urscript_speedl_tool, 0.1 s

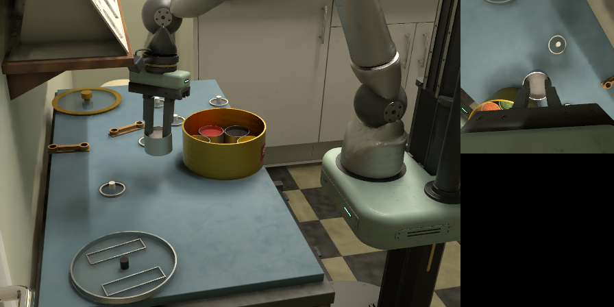R -135 505 1022, -6 98 -16, -94 0 34, 28. Base. Camera 1452, 1 48 88, 100 -2 0

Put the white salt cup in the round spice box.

speedl(in_tool([-0.113, -0.142, -0.147, -0.10, 0.00, 0.54]), a=5)
rq_move(182)
set_base([0.000, 0.000, 0.00])
